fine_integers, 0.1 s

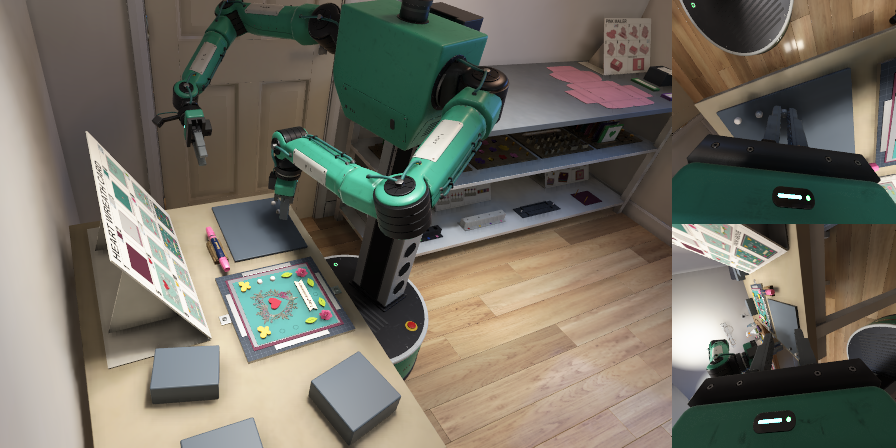R 487 -282 944, 29 85 -44, -15 -41 -90, 31. L 410 -17 890, 0 0 -100, 74 67 0, 10. Base. Camera 1092 727 1666, -61 -50 -62, -71 69 14
48687,-28227,94403,-20001,3372,-1992,3123,41007,-1687,89024,12762,28675,-51,1044,0,0,0

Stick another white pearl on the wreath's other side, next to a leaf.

48680,-28229,94410,-20018,3371,-2009,3123,43044,1279,90493,11448,29240,-37,869,-3,-11,-1
